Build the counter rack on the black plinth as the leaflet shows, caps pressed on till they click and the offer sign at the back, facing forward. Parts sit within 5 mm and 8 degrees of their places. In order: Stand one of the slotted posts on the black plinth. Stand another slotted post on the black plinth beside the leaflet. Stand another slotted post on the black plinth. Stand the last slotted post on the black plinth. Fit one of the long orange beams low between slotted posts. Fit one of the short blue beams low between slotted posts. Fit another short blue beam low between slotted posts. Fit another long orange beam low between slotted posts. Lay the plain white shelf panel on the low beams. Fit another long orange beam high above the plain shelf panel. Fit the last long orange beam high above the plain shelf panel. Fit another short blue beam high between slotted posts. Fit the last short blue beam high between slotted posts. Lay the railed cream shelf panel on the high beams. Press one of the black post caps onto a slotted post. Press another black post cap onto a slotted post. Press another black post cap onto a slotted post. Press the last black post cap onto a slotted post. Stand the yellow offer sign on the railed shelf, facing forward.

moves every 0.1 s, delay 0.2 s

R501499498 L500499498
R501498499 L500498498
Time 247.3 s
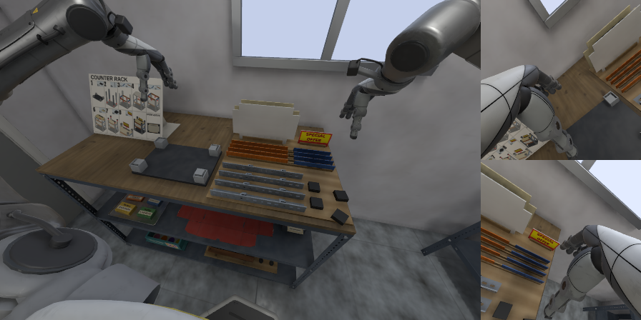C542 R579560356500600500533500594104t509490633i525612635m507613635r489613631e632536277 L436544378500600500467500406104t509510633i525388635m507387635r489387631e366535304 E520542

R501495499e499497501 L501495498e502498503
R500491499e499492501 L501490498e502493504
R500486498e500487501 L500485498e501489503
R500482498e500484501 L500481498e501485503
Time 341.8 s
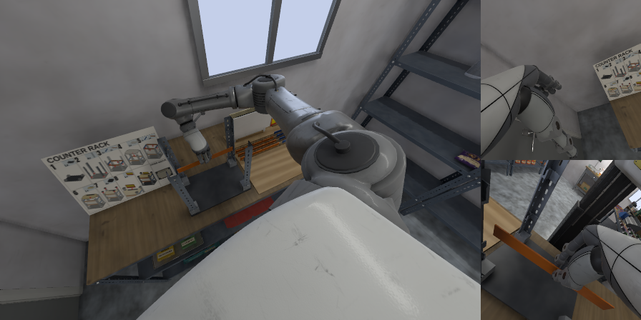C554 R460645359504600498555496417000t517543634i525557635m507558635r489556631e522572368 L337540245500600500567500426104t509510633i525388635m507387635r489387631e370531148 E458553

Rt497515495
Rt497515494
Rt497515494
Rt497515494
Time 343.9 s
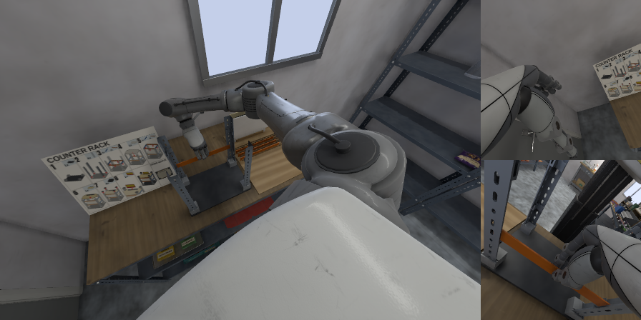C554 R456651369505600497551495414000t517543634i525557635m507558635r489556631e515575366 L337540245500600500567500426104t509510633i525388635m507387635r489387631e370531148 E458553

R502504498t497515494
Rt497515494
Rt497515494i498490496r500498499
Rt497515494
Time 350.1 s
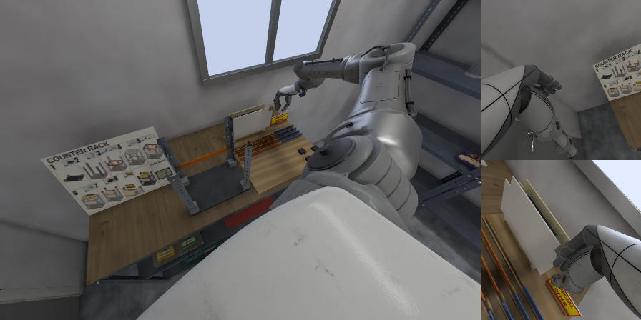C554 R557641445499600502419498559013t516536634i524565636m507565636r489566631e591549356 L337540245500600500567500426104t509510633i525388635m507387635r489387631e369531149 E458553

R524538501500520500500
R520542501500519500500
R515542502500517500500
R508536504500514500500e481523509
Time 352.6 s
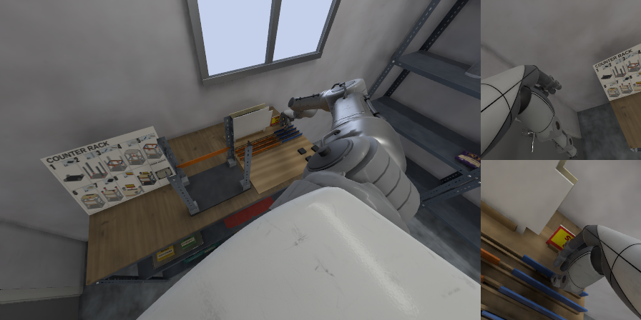C554 R569677450499600503454497589013t516536634i524565636m507565636r489566631e581573359 L337540245500600500567500426104t509510633i525388635m507387635r489387631e369531149 E458553

hold
hold
Rt500501500i500498500m500498500r500499500
Rt501504500i500494500m500494500r500496500
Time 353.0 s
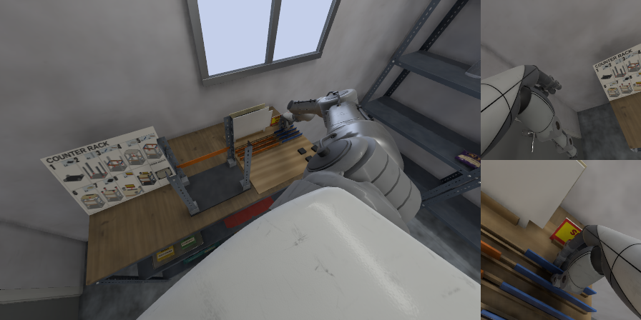C554 R569682449499600503454497589013t516536634i524565636m507565636r489566631e579579358 L337539245500600500567500426104t509510633i525388635m507387635r489387631e369531149 E458553

hold
Rt501504500i500494499m500494499r500496500
Rt501504501i500494500m500497500r500496500
Rt501504500m500499499r500496500
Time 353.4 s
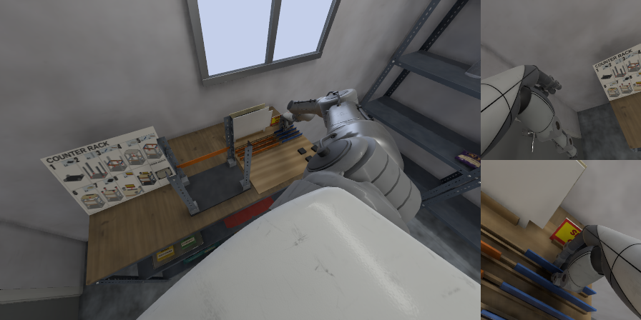C554 R569682450499600503454497589006t517539634i525560636m507561636r489563631e579579358 L337540245500600500567500426104t509510633i525388635m507387635r489387631e369531149 E458553

Rt500501499i500498499m500498499r500495500
Rt501506497i499496497m500496498r500493500
Rt501513495i498493496m499496498
Rt502517494i498492495m499496498r500498499
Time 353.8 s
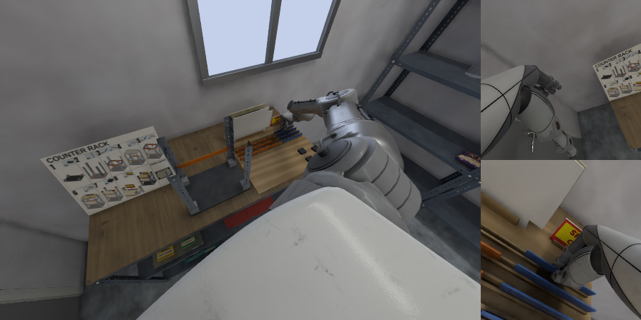C554 R569682450499600503454497589001t517541635i525557636m507559635r489558631e579579358 L337540245500600500567500426104t509510633i525388635m507387635r489387631e369531149 E458553

R500498499t501516495r500497499
R500497498t501515495i499492497m500497499r500496498
R500494498500500501500t501514495r500496498
R500488499t501514495
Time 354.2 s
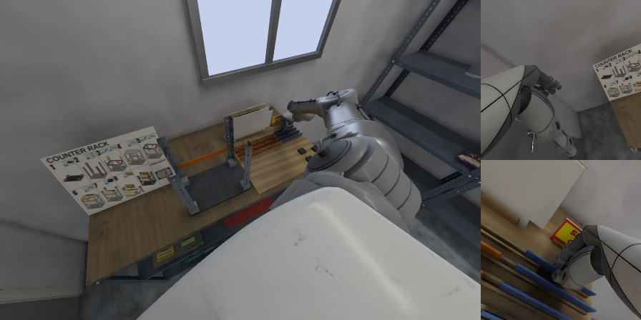C554 R569682450499600503454497589000t517542634i524556635m506557634r489556632e579579358 L337540245500600500567500426104t509510633i525388635m507387635r489387631e369531149 E458553

R501481499t501514495
R501473497t501514495
R502468494t501514495r500498499
R503466492t501514495
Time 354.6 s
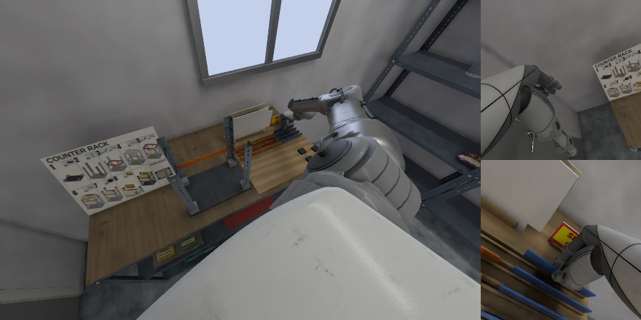C554 R569678450498600503454496589000t517542634i525557635m506557635r489556631e581575358 L337539245500600500567500426104t509510633i525388635m507387635r489387631e369531149 E458553

R504470490t501514495
R503480492t501514495
Rt500514495
Rt500514495
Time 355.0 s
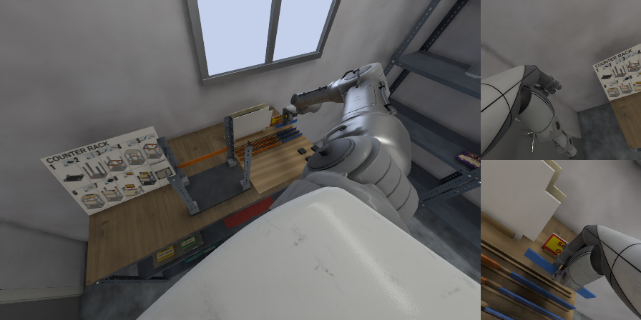C554 R570666447499600504454496589000t517542634i525557635m506557635r489556631e587560358 L337539245500600500567500426104t509510633i525388635m507387635r489387631e369531149 E458553

Rt500514495
R499497498500499500500t500514495
R493490494500497499500t500514495
R485482490500494499500t500514495e497476503
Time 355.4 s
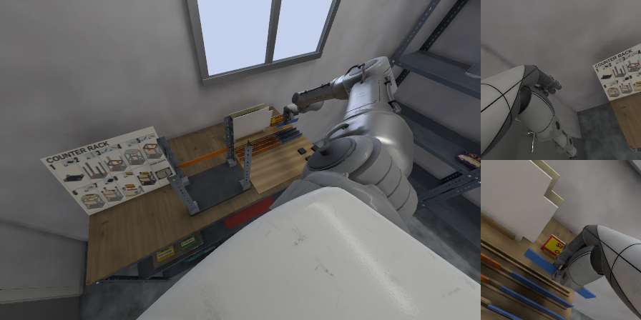C554 R570664446498600503454496589000t517542634i525557635m506557635r489556631e588558357 L337540245500600500567500426104t509510633i525388635m507387635r489387631e369531149 E458553

R475473484500491499500t500514495
R468469479499488499500t500514495
R463467474499486499500t500514495
R462467471499484499500t500514495
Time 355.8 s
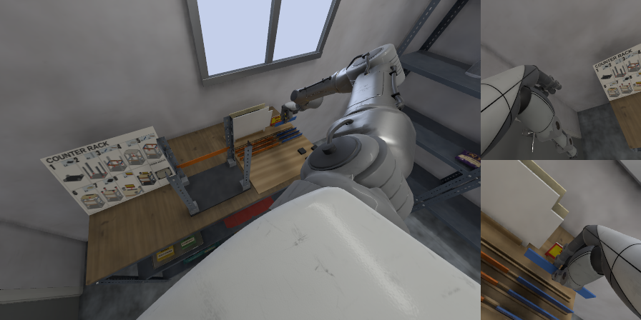C554 R564659443499600503448497585000t517542634i525557635m506557635r489556631e588549358 L337539245500600500567500426104t509510633i525388635m507387635r489387631e368531149 E458553

R462466470498482498500t500514495r500497499
R461465469498481498500t500514495
R462466469498481498500t500514495e504476492
R462467468499480498500t500514495
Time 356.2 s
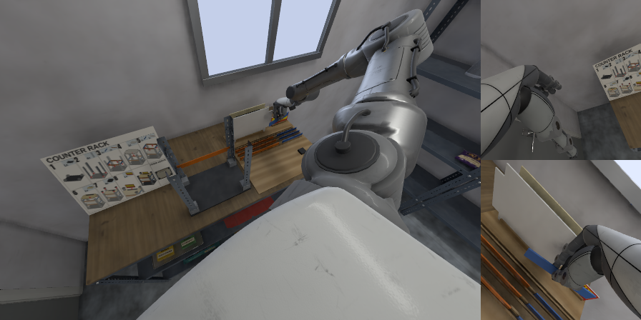C554 R552648434501600503433498574000t517542634i525557635m506557635r489556631e589534356 L337539245500600500567500426104t509510633i525388635m507387635r489387631e369531149 E458553

R463468468499480499500t500514495
R465468467498480499500t500514495
R466469468498480499500t500514495
R466469468498479499500t499514495
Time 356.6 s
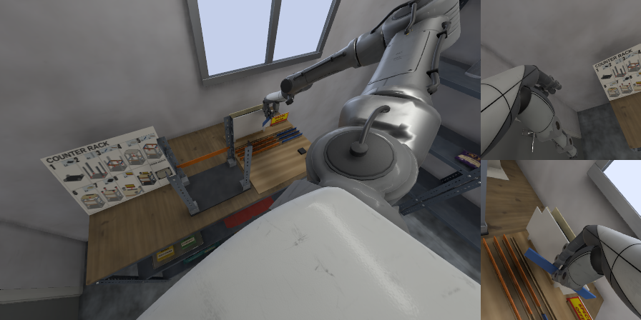C554 R535633420503600502414502550000t517542634i525557635m506557635r489555631e592526352 L337540245500600500567500426104t509510633i525388635m507387635r489387631e369531149 E458553

R467470468498480499500t499514495
R467469467498480499500t499514495
R468470466499480499500t499514495r500497498
R468470465499480500500t499514495
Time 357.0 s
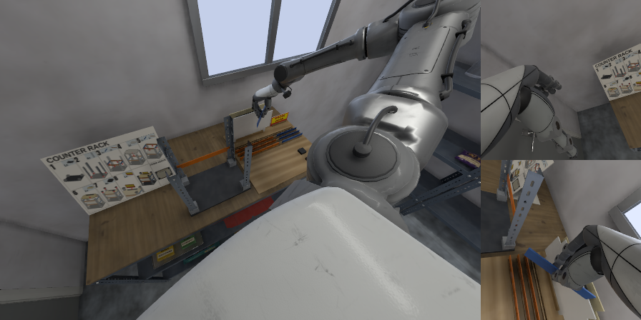C554 R523623409505600501404504528000t517542634i525557635m506557635r489555631e595523349 L337539245500600500567500426104t509510633i525388635m507387635r489387631e369531149 E458553

R468470463498480500500t499514495e492492504
R468470462498480501500t499514495r500498499
R468471461499480501500t499514495
R468473459499481501500t499514495
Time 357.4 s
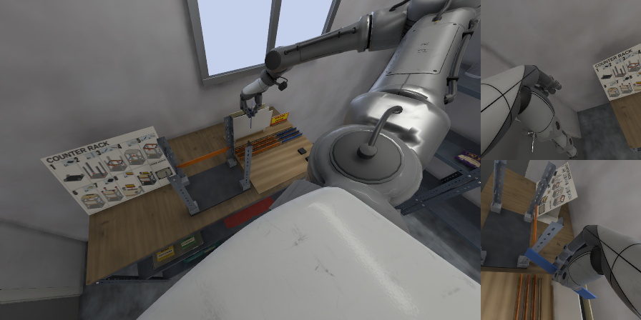C554 R511611396505600502400505500000t517542634i525557635m506556634r488555631e594520349 L337540245500600500567500426104t509510633i525388635m507387635r489387631e369531149 E458553

R469475457498482501500t499514495
R472480456498484501500t499514495
R477489458499486501500t499513495
R482499462499488501500t499513495
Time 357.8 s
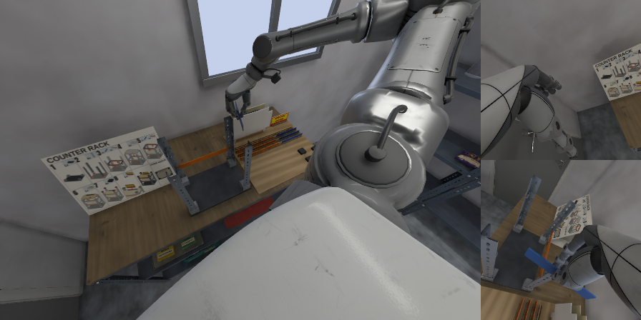C554 R496599377504600502404504471000t517542634i525557635m506556635r488555631e591518350 L337540245500600500567500426104t509510633i525388635m507387635r489387631e369531149 E458553

R489513469498489502500t499513495e486500509
R494527475498491502500t498514495
R499540483499494501500t498513495
R501549489500496501500t498513495m500497498
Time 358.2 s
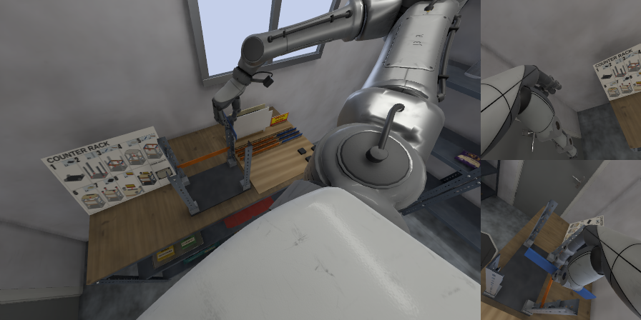C554 R488599362503600501411503454000t517542634i525557635m506556634r488555631e587518353 L337540245500600500567500426104t509510633i525388635m507387635r489387631e369531149 E458553

R503554494t498513495
R503555496t498514496e479518516
R503553497t498514495m500497499
R502547499t498514495
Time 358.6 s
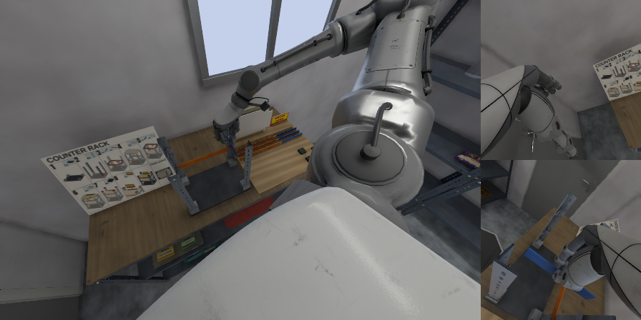C554 R488618357501600500414501448000t517542634i525557635m506556634r488555631e581523358 L337540245500600500567500426104t509510633i525388635m507387635r489387631e369531149 E458553

R502540499t498513495
R504533501t498513495
R508524503t498513495
R513516506t498513495
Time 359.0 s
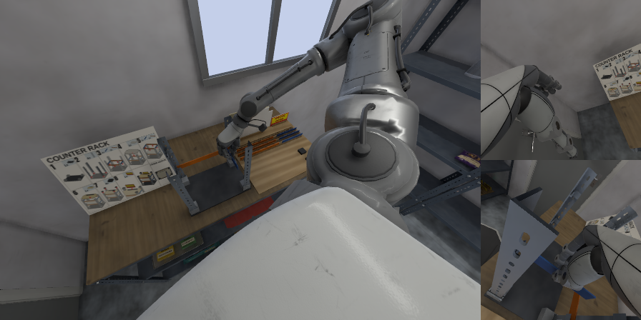C554 R488638357501600500415501448000t517542634i525557635m507556634r488555631e574531364 L337540245500600500567500426104t509510633i525388635m507387635r489387631e369531149 E458553

R518507508t498513495
R520502509t498513495
R514499506t498513495
R506499502t498513496
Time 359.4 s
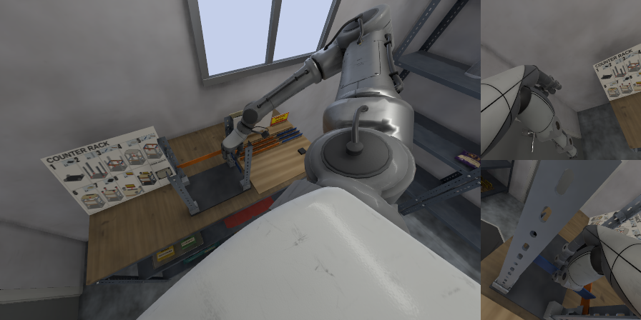C554 R493646359501600500414501448000t517542634i525557635m507556634r488555631e575535364 L337540245500600500567500426104t509510633i525388635m507387635r489387631e369531149 E458553

Rt498514496
Rt498514495
R501499500t498514495
R505501502500500499500t497513495
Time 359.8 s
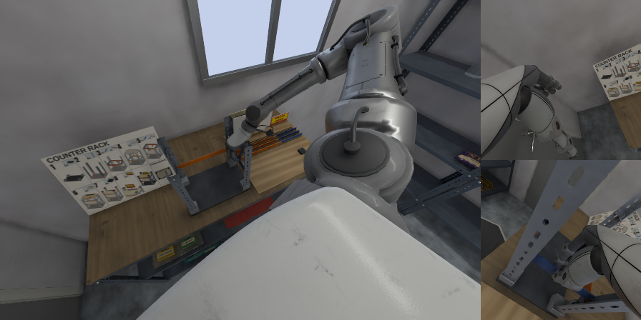C554 R496646361501600501414501448000t517542634i525556635m507556634r488555631e578535363 L337540245500600500567500426104t509510633i525388635m507387635r489387631e369531149 E458553

R509503504t497513495
R510504505t497513495
R508504504t497513495e498501501
R505505502t497513495
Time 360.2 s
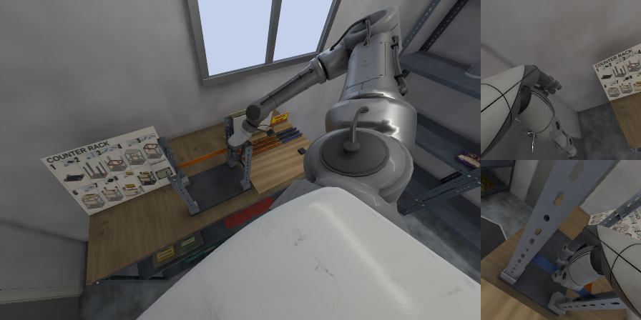C554 R498647362502600500414502448000t517542634i525557635m507556634r488555631e578535363 L337540245500600500567500426104t509510633i525388635m507387635r489387631e369531149 E458553

R502506500t497513495
R501508499t497513495
R500508498t497513495
R500508498t497513495
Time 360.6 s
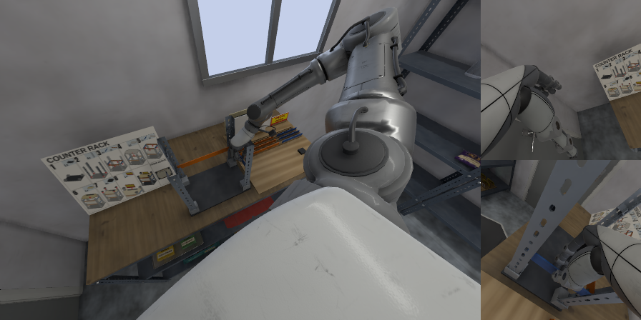C554 R500649363502600500414502448000t517542634i525557635m507556634r488555631e578536363 L337540245500600500567500426104t509510633i525388635m507387635r489387631e369531149 E458553

R499507499t497513495
R499505499t497513495
Rt497513495
Rt497513495
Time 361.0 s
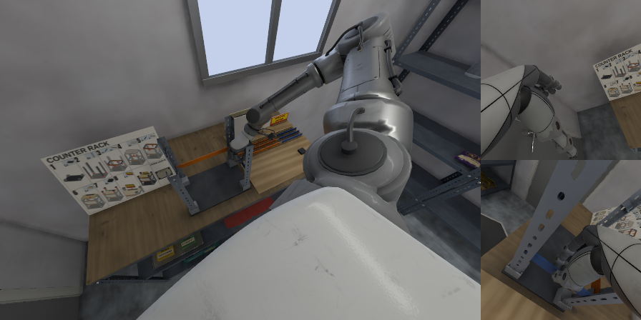C554 R499653363502600500414502448000t517542634i525556635m507556634r488555631e576538364 L337540245500600500567500426104t509510633i525388635m507387635r489387631e369531149 E458553

Rt497513495
Rt497513495
Rt497513496
Rt497513496m500497498
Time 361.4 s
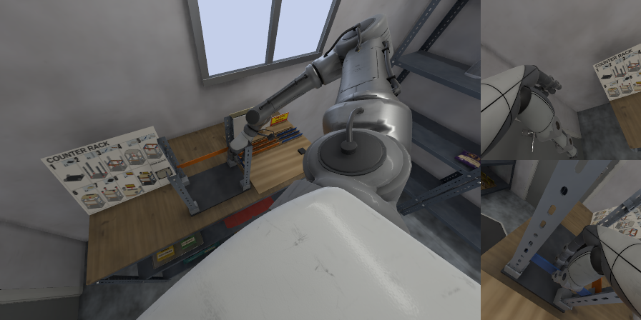C554 R499653363502600501414502448000t517541634i525556635m507556634r488555630e576538364 L337540245500600500567500426104t509510633i525388635m507387635r489387631e369531149 E458553

R502499500t497513495
Rt497514495
Rt496513495
Rt496513496
Rt496513496
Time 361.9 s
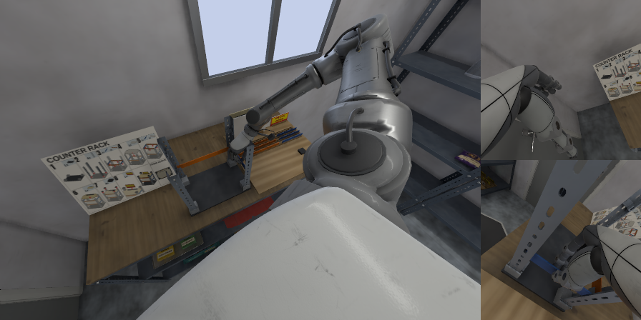C554 R499653363502600501414502448000t517542634i525556635m507556634r488555630e576538364 L337540245500600500567500426104t509510633i525388635m507387635r489387631e369531149 E458553

Rt496513496
Rt498507497i499496498m500498499r500499499
Rt500500499i500499500m500499500r500499500
Rt500499500i500501500m500501500r500501500
hold
Rt500499500i500501500m500502500r500502500
Ri500501500
Rt499496500i500505500m500505500r500505500
